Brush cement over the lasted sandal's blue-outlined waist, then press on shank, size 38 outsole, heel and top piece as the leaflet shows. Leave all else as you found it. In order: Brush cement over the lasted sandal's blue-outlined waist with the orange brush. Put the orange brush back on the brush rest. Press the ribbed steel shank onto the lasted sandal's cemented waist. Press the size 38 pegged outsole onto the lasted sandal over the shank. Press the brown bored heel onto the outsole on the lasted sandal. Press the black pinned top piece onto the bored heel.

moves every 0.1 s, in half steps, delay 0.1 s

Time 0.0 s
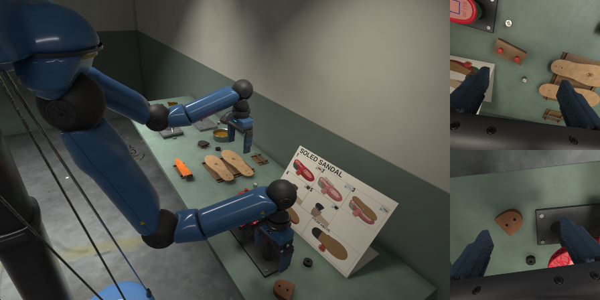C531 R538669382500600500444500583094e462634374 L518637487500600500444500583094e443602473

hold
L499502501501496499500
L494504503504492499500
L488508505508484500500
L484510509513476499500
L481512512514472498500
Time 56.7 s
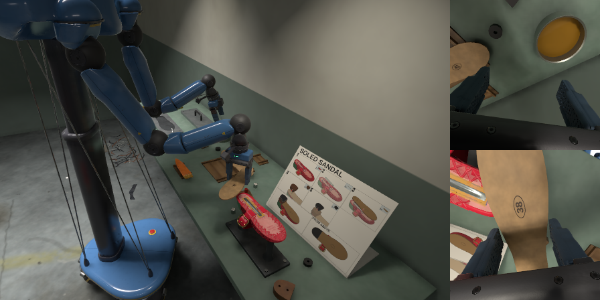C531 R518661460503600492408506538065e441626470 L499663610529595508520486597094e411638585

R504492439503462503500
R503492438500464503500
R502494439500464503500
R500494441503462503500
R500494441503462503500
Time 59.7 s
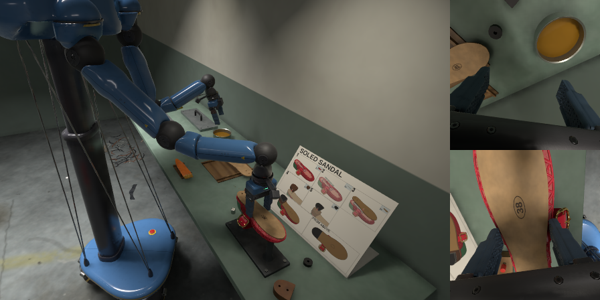C531 R534668428501600499413500451065e458608452 L498663610529595508520486597094e411638585

R500508500501500501527
hold
hold
hold
hold
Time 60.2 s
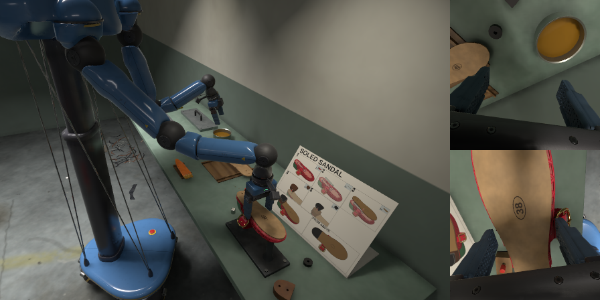C531 R534669428500600499413500451092e458608452 L499663610529595508520486597094e411639585

hold
R497496500
R496488501
R497482503
R498480504500502500500
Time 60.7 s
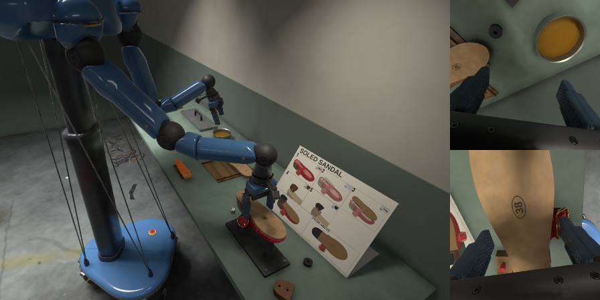C531 R534667428500600499413500451092e458608452 L499663610529595508520486597094e411638585

R498484504
R499490501
hold
hold
hold
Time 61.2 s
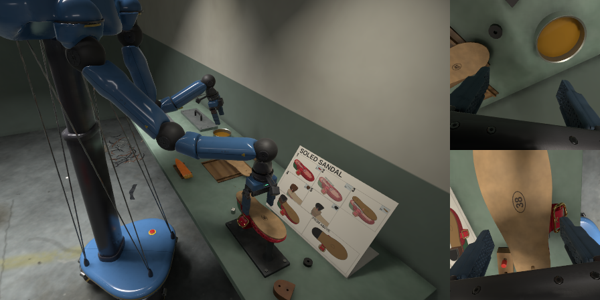C531 R534665428500600499413500452092e457609452 L499663610529595508520486597094e411638585

R500500500500500500460
R500500500500500500460
R499498501500500500460
hold
R500500500500500500460
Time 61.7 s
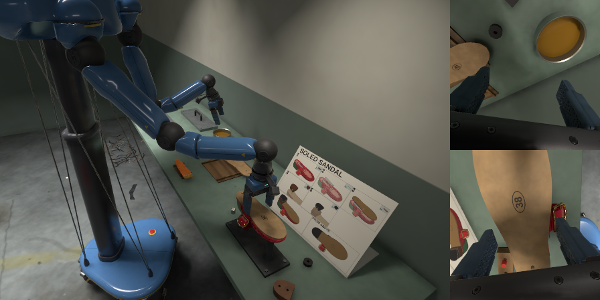C531 R534665428500600499413500452068e457609452 L499663610529595508520486597094e411638585

R500500500500500500460
R500500500500500500471
hold
hold
hold
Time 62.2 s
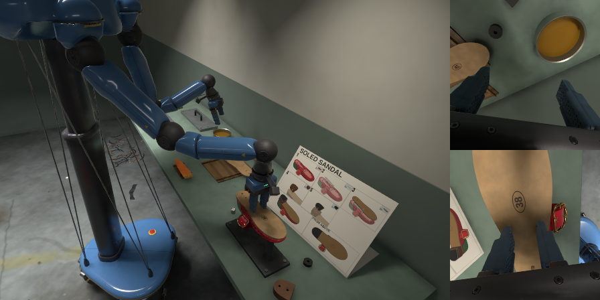C531 R534665428500600499413500452025e457609452 L499663610529595508520486597094e411638585

hold
hold
R499504501
R499512501
R499520501
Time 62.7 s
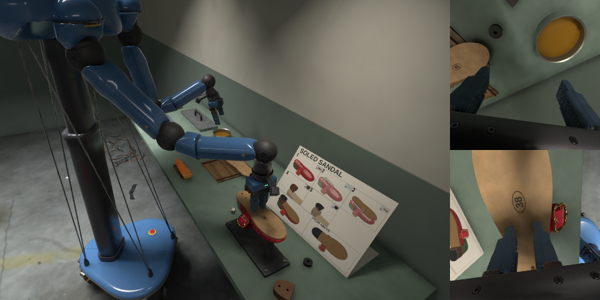C531 R534666429500600499413500452025e457609453 L499663610529595508520486597094e411638585

R499522501
R499520501
R500530500
R499532501
R499534501
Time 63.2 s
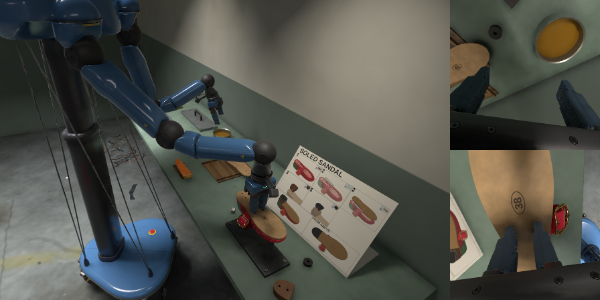C531 R534667429500600499413500452025e458608452 L498662611529595508519486597094e411638585

R499528501
R499516501
R499498501
R499476501
R500460500
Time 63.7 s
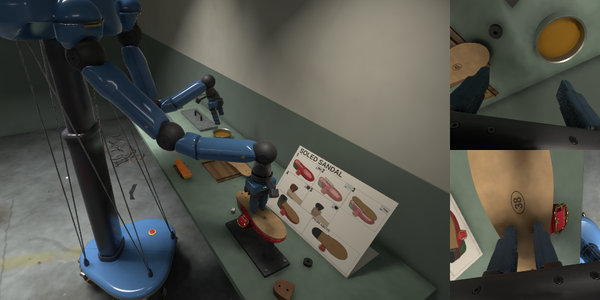C531 R534665429499600500413499452025e457609453 L499663610528595508520486597094e412639585

R499460501
R497474500
R500488500
hold
hold
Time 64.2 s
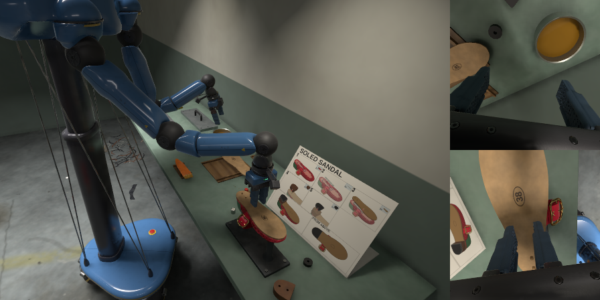C531 R533659429500600499413500452025e458609453 L499662610529595508519486597094e411638586

hold
hold
R497498500
hold
hold
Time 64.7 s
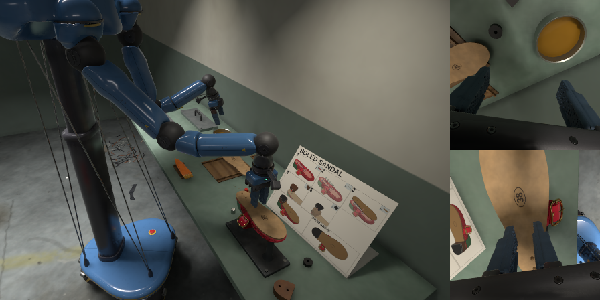C531 R533659429500600499413500452025e458609452 L499663610529595508520486597094e412638585

hold
R500498503500496500540
R500494506501490501540
R498492510501484501540
R499490511501482501540
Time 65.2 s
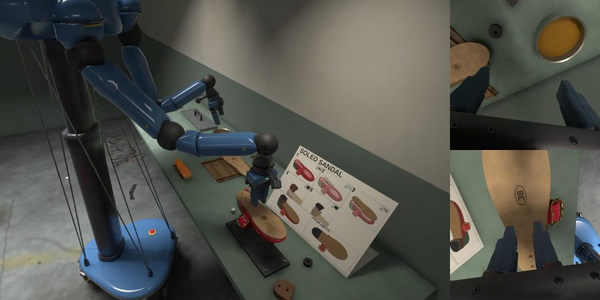C531 R533659430499600500416499446025e458609453 L499663610529595508520486597094e412638585

R498492510501484501540
R498492507503488500534
R498496504
R497500500500498500500
hold
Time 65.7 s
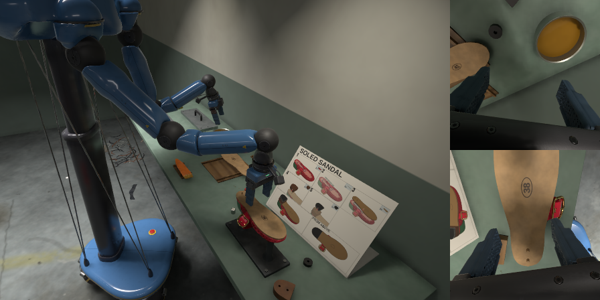C531 R533657431499600501422500438070e458609453 L499663610529595508520486597094e411638585

hold
hold
B503495500
B508487500
B513477501
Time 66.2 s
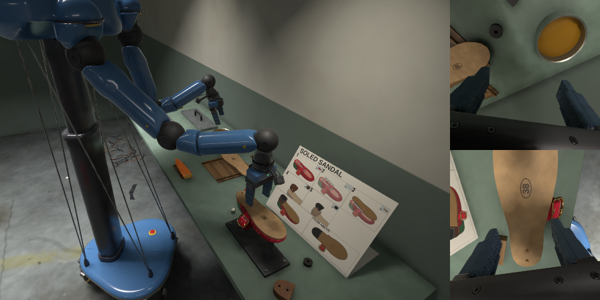C531 R534656430499600501422499438070e459609451 L500663609529595508519486597094e413638583

B518469501
B523461501
B527455501
R503502497 B529451501
B531448501
